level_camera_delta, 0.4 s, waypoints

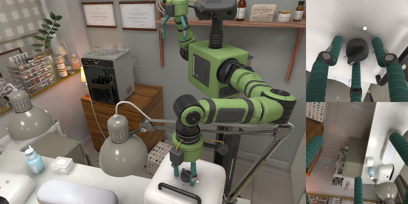R 87 227 883, 0 100 -1, 36 0 -93, 99. L 69 517 431, 0 100 -1, 33 -1 -94, 50. Camera 1737, -3 51 86, 100 7 0

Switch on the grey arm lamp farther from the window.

R437557459476497517424 L492460502502498508510
